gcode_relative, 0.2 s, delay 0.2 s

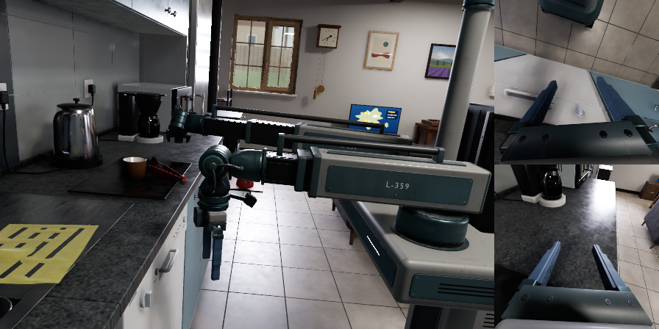R 747 -574 971, 21 -87 -45, -97 -23 0, 64. L 504 147 841, 0 0 -100, -36 93 0, 80. Camera 425 864 1267, 2 -97 -25, -100 -4 8

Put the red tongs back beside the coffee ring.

T1 G91 G1 X-3.0 Y48.0 Z0.9 A-0.2 B0.0 C7.0 S64.0
